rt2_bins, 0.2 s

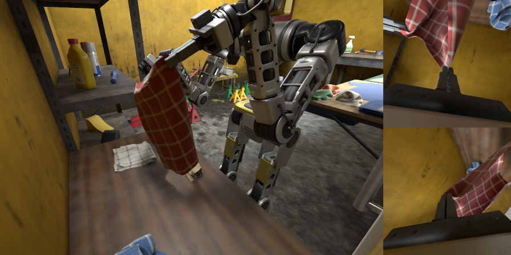R 523 -44 1121, 73 61 -30, -59 35 -73, 2. L 508 141 1218, 83 -28 -48, 28 96 -8, 2. Base. Camera 685 517 1269, -46 -76 -46, -85 52 -2

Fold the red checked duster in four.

0 128 128 128 128 128 128 255 128 128 128 128 128 128 255 128 128 128
